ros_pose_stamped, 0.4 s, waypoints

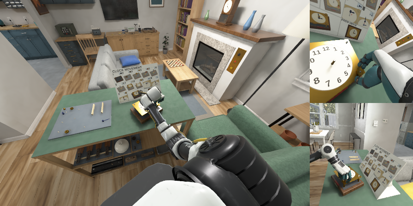R 516 -393 97, -1 0 -100, 62 -78 0, 30, tips 15 24 125, 24 69 125, 6 69 125, -10 41 65, -21 39 58. Base. Head -35 46. Camera 58 -51 698, 57 -40 -72, -58 -81 0
pose: {position: {x: 0.5156, y: -0.3929, z: 0.0970}, orientation: {x: 0.944, y: 0.330, z: -0.003, w: 0.001}}
gripper: {position: 0.0299}
thumb: {thumb_x: 0.0145, thumb_y: 0.0242, thumb_z: 0.1246}
index: {index_x: 0.0238, index_y: 0.0689, index_z: 0.1255}
middle: {middle_x: 0.0062, middle_y: 0.0693, middle_z: 0.1252}
ring: {ring_x: -0.0097, ring_y: 0.0410, ring_z: 0.0648}
little: {little_x: -0.0213, little_y: 0.0393, little_z: 0.0585}
base: {forward: 0.0000, left: 0.0000, turn_left: 0.000}
head: {pan: -0.619, tilt: 0.800}

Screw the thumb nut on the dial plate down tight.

pose: {position: {x: 0.5152, y: -0.3938, z: 0.0972}, orientation: {x: 0.944, y: 0.329, z: -0.003, w: 0.000}}
gripper: {position: 0.0187}
thumb: {thumb_x: 0.0145, thumb_y: 0.0302, thumb_z: 0.1246}
index: {index_x: 0.0237, index_y: 0.0630, index_z: 0.1255}
middle: {middle_x: 0.0062, middle_y: 0.0643, middle_z: 0.1252}
ring: {ring_x: -0.0097, ring_y: 0.0405, ring_z: 0.0662}
little: {little_x: -0.0208, little_y: 0.0394, little_z: 0.0593}
